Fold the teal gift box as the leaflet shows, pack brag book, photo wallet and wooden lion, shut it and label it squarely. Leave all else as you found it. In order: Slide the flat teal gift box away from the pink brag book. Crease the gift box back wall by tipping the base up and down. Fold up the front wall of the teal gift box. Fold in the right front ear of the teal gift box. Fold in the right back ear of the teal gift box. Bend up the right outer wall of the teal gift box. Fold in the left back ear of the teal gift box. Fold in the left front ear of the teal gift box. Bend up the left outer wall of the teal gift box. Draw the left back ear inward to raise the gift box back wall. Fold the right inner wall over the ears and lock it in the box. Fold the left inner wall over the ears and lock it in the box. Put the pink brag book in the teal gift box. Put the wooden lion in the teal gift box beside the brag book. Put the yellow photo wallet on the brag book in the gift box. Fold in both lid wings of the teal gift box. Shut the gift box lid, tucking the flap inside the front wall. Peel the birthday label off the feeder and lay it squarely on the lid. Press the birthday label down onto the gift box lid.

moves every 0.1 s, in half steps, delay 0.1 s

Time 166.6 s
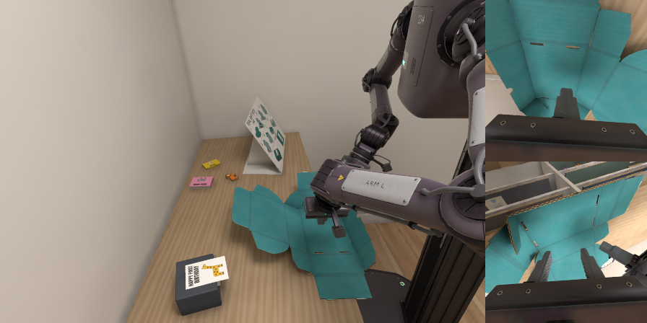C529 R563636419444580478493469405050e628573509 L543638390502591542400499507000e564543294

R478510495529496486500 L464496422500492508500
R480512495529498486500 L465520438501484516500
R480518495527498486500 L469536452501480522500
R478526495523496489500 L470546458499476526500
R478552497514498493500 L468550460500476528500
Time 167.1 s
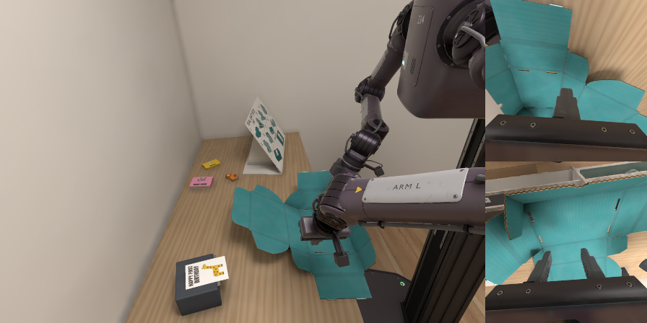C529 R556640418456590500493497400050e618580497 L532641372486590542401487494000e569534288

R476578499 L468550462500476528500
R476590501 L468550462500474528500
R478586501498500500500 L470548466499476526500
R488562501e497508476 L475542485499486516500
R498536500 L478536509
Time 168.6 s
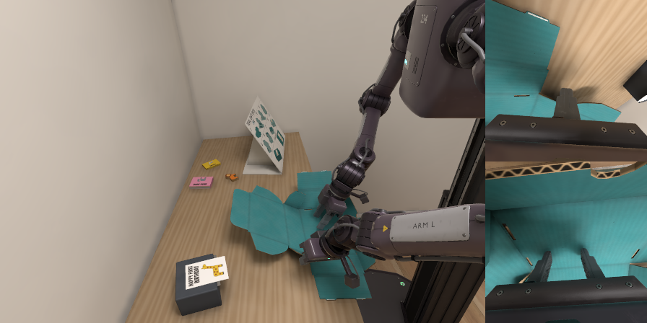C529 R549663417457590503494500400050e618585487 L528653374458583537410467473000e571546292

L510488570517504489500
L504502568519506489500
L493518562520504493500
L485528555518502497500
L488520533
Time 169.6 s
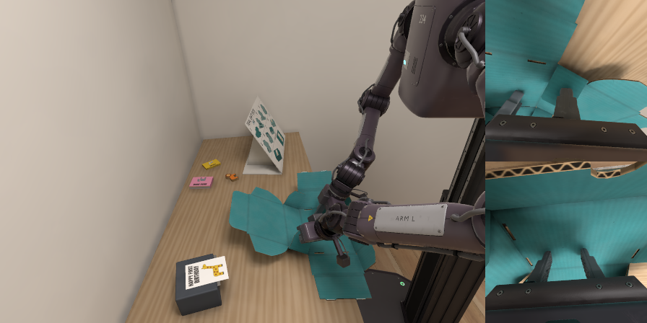C529 R549663417457590503494500400050e618585486 L531650385464581547407475472000e571546292

L569472442498500500500
L577478452496500502500
L582492469491496511500
L589506483485494519500
L592512489481492523500
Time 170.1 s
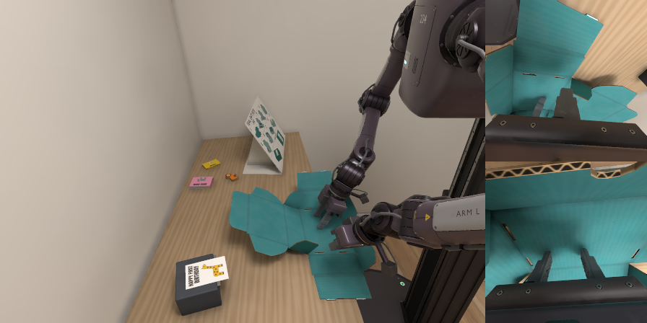C529 R549663417457590503494500400050e618585487 L552645372459582541409468473000e578540287

L592514491479492523500e553586525
L594516493477492523500
L590516493477494523500
L582522496479494521500e601576547
L560530499483492519500e607556548
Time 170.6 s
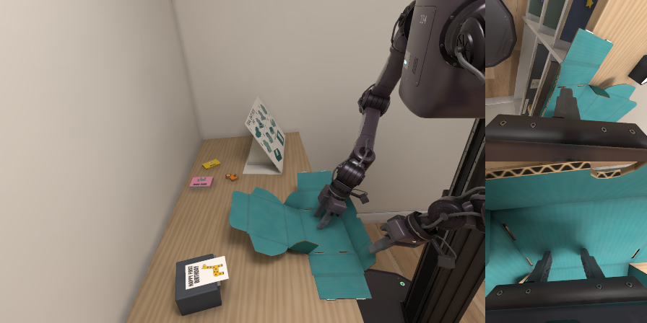C529 R549663417457590503494500400050e618585487 L577649370440577522420445476000e598562296

L510548505489494513500e578534538
L459558510e531520522
L438528505508500500500e488498495
L438490501518500497500
L444472509524502497500
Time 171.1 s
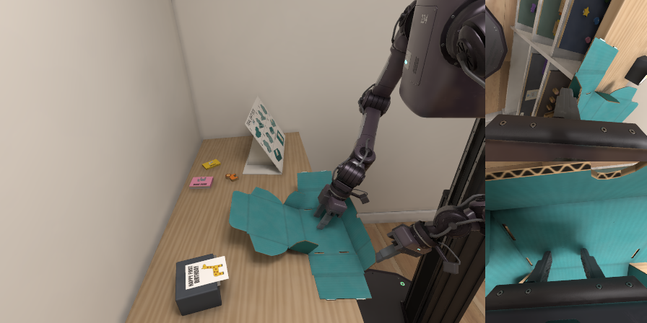C529 R549663417457590503494500400050e618585486 L574658371434573518425438475000e604564298

L449472523526502495500
L458476540528502490500
L469482550527504486500
L483488555527508484500
L499498558525508483500
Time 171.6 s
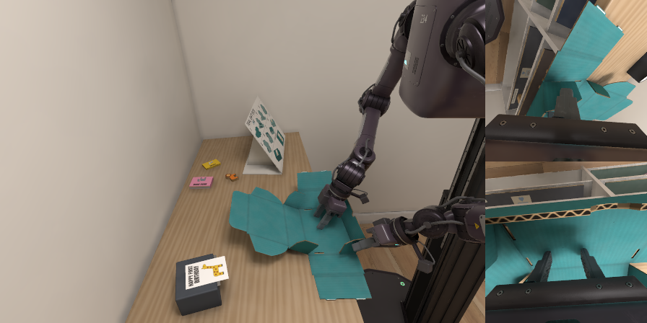C529 R549663417457590503494500400050e618585487 L563652380441571537420452464000e594558293

L515506557525510481500
L525512551525510483500
L518510527515506489500
L505504510
hold
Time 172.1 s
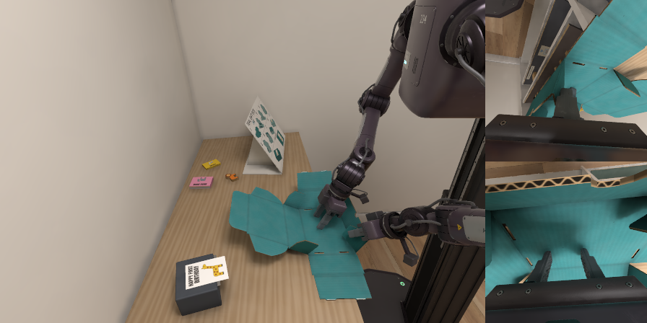C529 R549663417457590503494500400050e618585487 L567653391453570554412471462000e592559294

hold
hold
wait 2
L496502500
hold
hold
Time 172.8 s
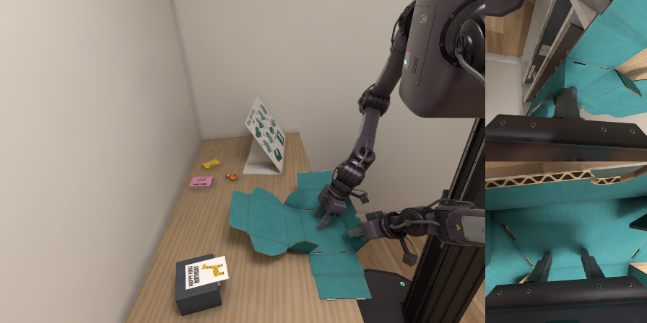C529 R549663417457590503494500400050e618585487 L567653391453570554412471462000e592559294

hold
hold
L496500496498500502500
L489494475488496509500
L483490451479492513500
L484490435479492515500
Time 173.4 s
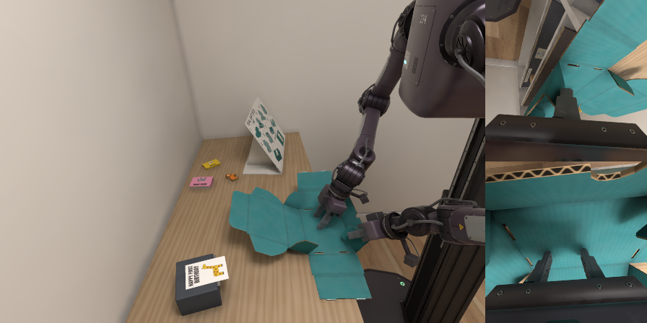C529 R549663417457590503494500400050e618585486 L565652386448571547415463462000e593558293

L486494427483494513500
L494502420488496509500
L500510420490496507500
L511520437484496509500
L518526461477496515500
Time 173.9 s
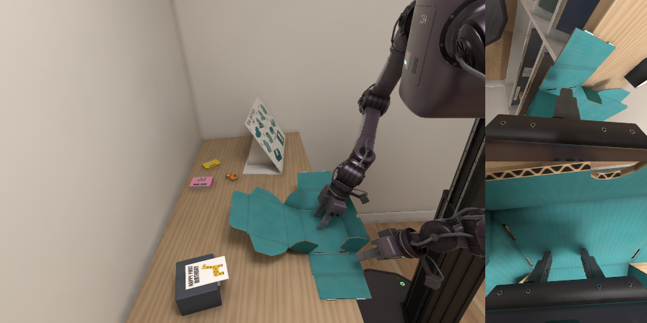C529 R549663417457590503494500400050e618585487 L565653366439571535421449465000e594552289

L522528471471496518500e540546530
L525528473471494520500
L523530475471494520500
L523534475473494518500
L511552481481496511500
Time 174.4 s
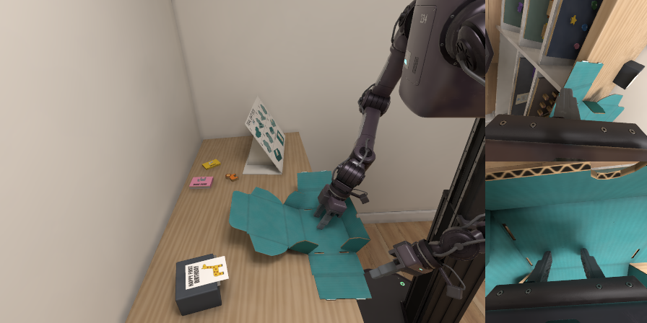C529 R549663417457590503494500400050e618584486 L571662358425565513434429478000e607565299

L495570490490498505500
L460564498496500502500
L432540502
L450492497
L481450489
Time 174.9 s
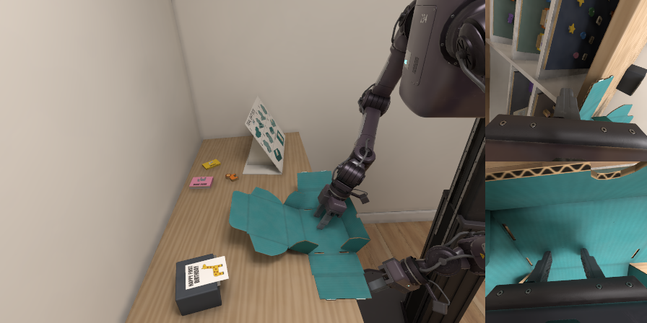C529 R549663417457590503494500400050e618584486 L562672357423564510436426482000e606571305

L498430494506500498500e478460455
L498428504512500497500
L497428516516500495500
L498432528518500491500
L498440540520502491500
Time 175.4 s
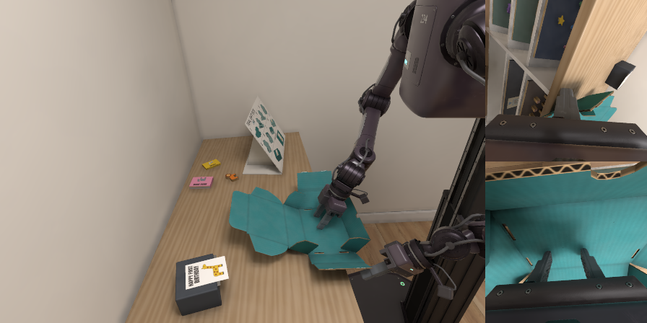C529 R548663417457590503494500400050e618585486 L563653359427566516432431474000e600559294

L499446548520502491500
L501454556519504489500
L502462564521504489500
L502472568521504487500
L502480572523504487500
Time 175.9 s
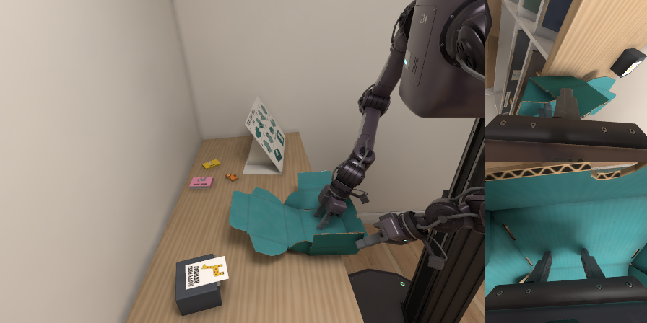C529 R548663417457590503494500400050e618585487 L563641374435569531425445464000e596555291

L502492574523506489500
L502502570519506489500
L500504544512504493500
L505498512
L533484486
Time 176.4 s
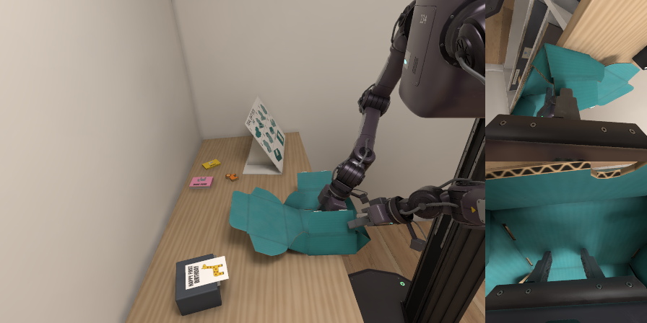C529 R548663417457590503494500400050e618585486 L564640388441568543420456459000e596557293

L552472471500500500540
L507470480500502498540
L446476497498502494540e453472487
L430488504493508486540
L446498505489514477540
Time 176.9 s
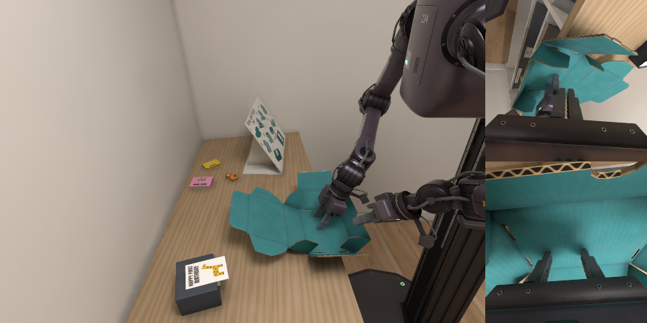C529 R548663417457590503494500400050e618584486 L562634385446572543416459463018e589549288

L458504500486516473540
L462504498486516471540
L462506496486516471540
L460506496484516473540e452480507
L460508494484516473535e457504516
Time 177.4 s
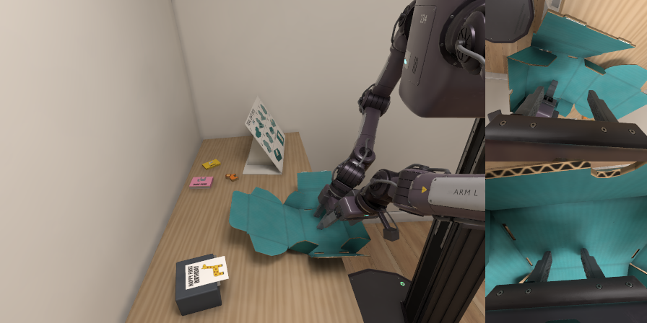C529 R548663417457590503494500400050e618585486 L551635384473588539404479481090e575539287

L458508494484516471500
L458506494484516469500
L460506496484516471500
L460508498484516471500
L462508498484516469500
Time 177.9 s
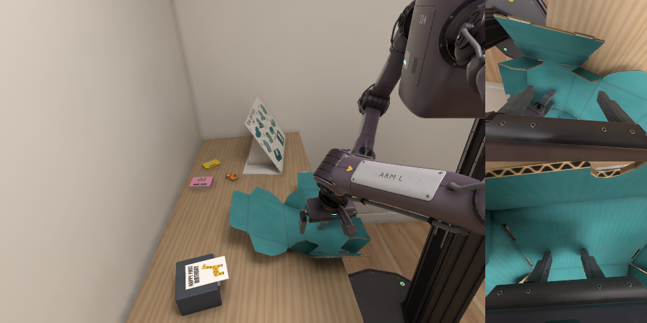C529 R548663417457590503494500400050e618585487 L540636383502596527400503497110e564549297

L462506498484516469500e440534567
L464506500486516473500e436516568
L478504499491510482500e456506544
hold
L502500498
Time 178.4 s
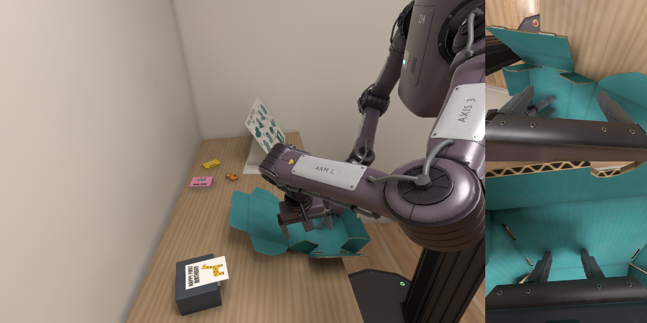C529 R548663417457590503494500400050e618585486 L532637382523596516403523506110e552554310

hold
hold
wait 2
L500500502
hold
hold
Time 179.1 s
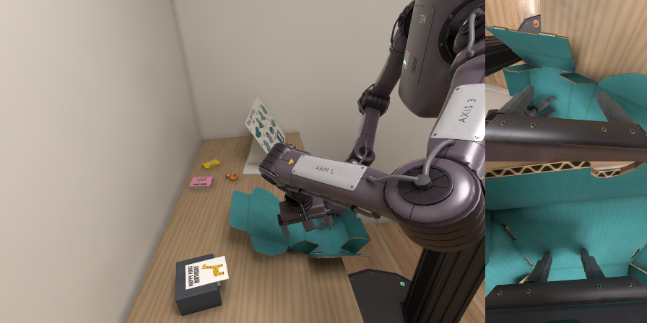C529 R548663417457590503494500400050e618585486 L533637382523596516403522506110e552554310

hold
L502526500e494498502
L504554500e494502508
L504564498
L506556498
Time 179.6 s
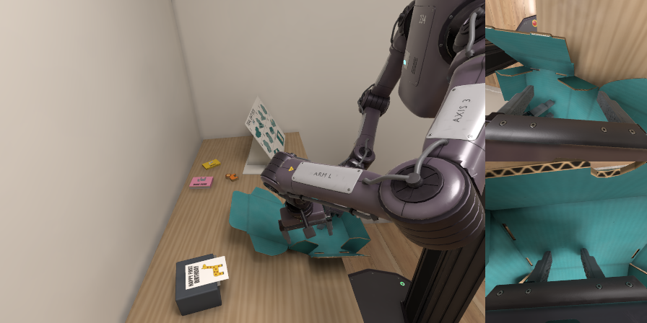C529 R548663417457590503494500400050e618584486 L533647383523596516403522506110e551555312

L514526497
L520494499500500502500
L526484499500500504500
L530484496
L530486496500500502500
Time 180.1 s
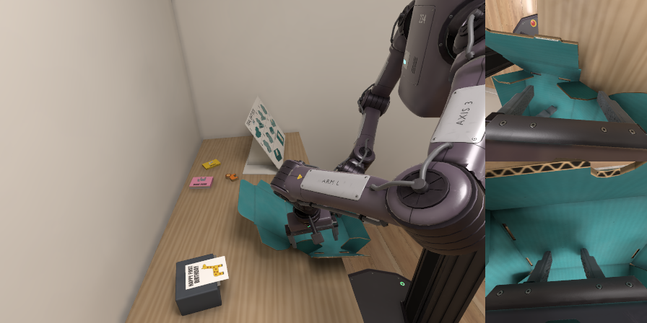C529 R548663417457590503494500400050e618584486 L539647382521596517402520506110e554554308

L530490498
L532494498
L534498498
L534502496
L534504496500500496500
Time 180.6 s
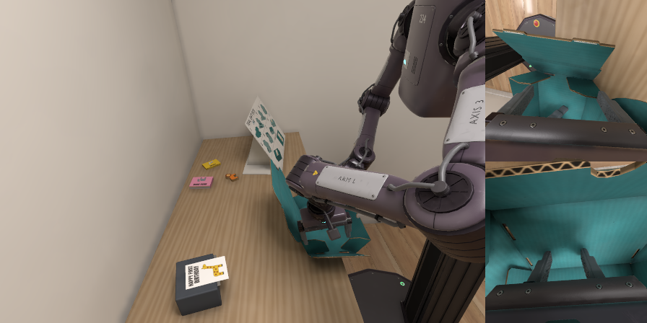C529 R548663417457590503494500400050e618584486 L547645382519597517402519506110e557553305

L534504496
L534506496
L538508496498500494500
L538508498
L524514501500502504500
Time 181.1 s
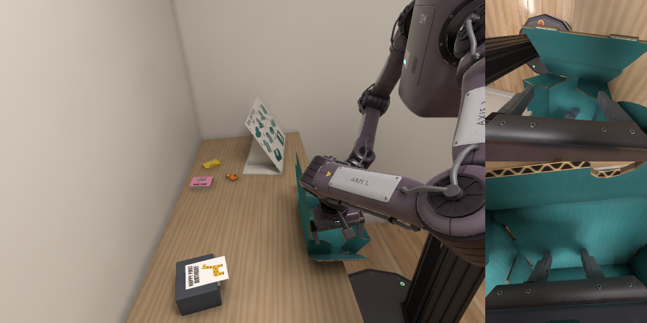C529 R548663417457590503494500400050e618584486 L556646381520597517402520505110e559553303

L510516505501502516491
L502516508501500512500
L494512506500500504477
L484510503500502502500
L480512503500502504465
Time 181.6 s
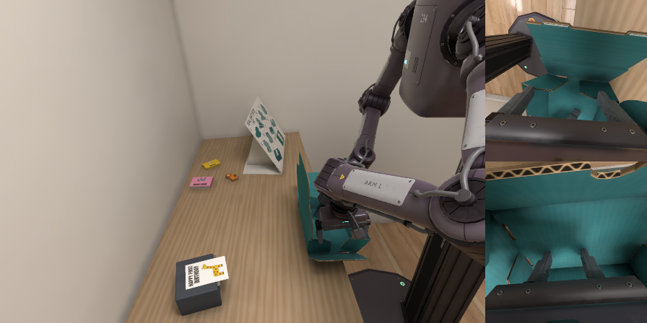C529 R548663417457590503494500400050e618584486 L555647383510598517401509505099e561553302

L480516501500500506500
L486516501500500508484
L492514500498500508500
L494512498498500506500
L496512498500500504500
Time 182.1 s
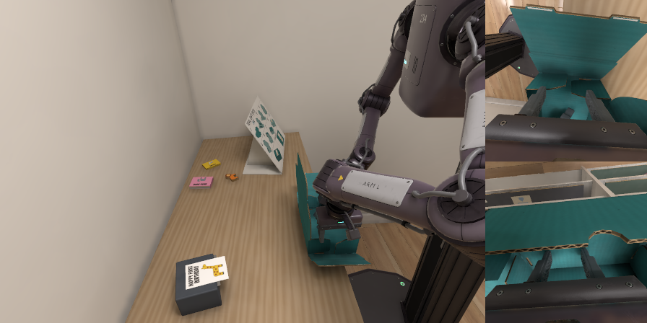C529 R548663417457590503494500400050e618584486 L552649383504598517400503505068e561553302

R504520506500500498495
R509484510
R515440513
R513402515
R515398523
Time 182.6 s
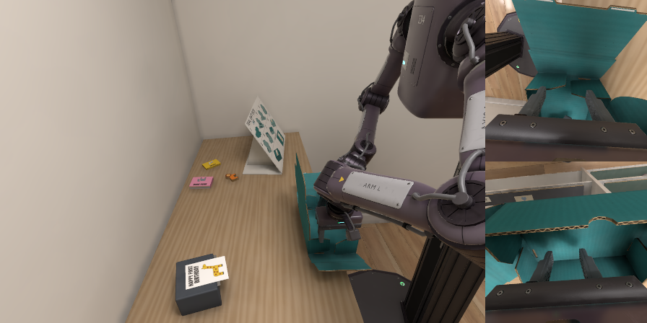C529 R550652419458591502494500400045e620583492 L552649383504598518400503505068e562553301

R510408544
R504422566
R500438582
R499452590498500502500
R493472599495500510500
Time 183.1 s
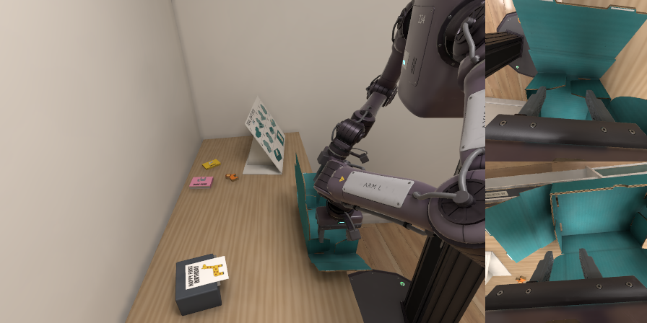C529 R551632437457590502494499400045e638579501 L552649383503598518400502505068e562553301

R490492603491500517500e601474511
R486502607489502519500e583468513
R486508605489502517500e559462523
R488520601487500515500e538460532
R491528589487500511500
